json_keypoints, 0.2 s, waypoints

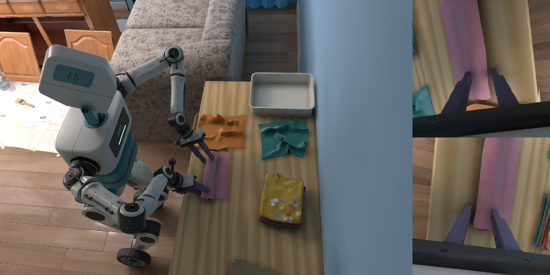R 460 -75 29, 48 22 -85, 87 0 50, 42. L 462 100 30, 49 -22 -84, -86 0 -50, 42. Base. Camera 756 -845 1493, -17 58 -79, 98 14 -11
{"right": {"points": [401.7, -102.3, 130.7, 433.2, -75.3, 14.0, 486.6, -75.6, 44.5]}, "left": {"points": [403.2, 126.3, 131.0, 435.0, 99.7, 14.1, 488.9, 99.4, 45.5]}, "base": [0.0, 0.0, 0.000]}

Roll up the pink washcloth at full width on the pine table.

{"right": {"points": [401.6, -102.1, 131.2, 433.1, -75.1, 14.5, 486.5, -75.4, 45.1]}, "left": {"points": [403.6, 126.8, 130.2, 435.4, 100.1, 13.4, 489.2, 99.8, 44.7]}, "base": [0.1, 0.0, 0.000]}
